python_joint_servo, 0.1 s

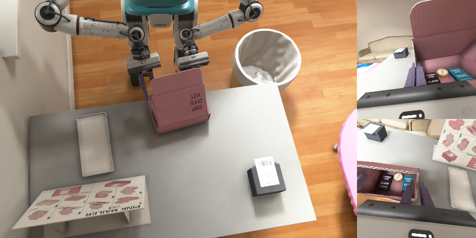R joints 79 29 -103 115 29 -71 87, 520 -43 909, 66 16 -73, 24 -97 1, 22. L joints 23 33 -79 109 -52 -86 98, 492 172 870, 96 22 -16, 22 -97 -1, 2. Torso joints 401. Base. Camera 1039 26 2083, -33 3 -94, 4 100 2
right.servo_j([1.373, 0.511, -1.792, 2.010, 0.504, -1.245, 1.520])
right.gripper.move(0.022)
left.servo_j([0.393, 0.584, -1.378, 1.894, -0.915, -1.503, 1.713])
left.gripper.move(0.002)
torso.move(0.401)
base.move(0.000, 0.000, 0.000)

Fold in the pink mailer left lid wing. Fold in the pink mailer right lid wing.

right.servo_j([1.493, 0.609, -1.795, 2.141, 0.650, -1.234, 1.364])
right.gripper.move(0.046)
left.servo_j([0.393, 0.587, -1.376, 1.898, -0.901, -1.499, 1.711])
left.gripper.move(0.000)
torso.move(0.400)
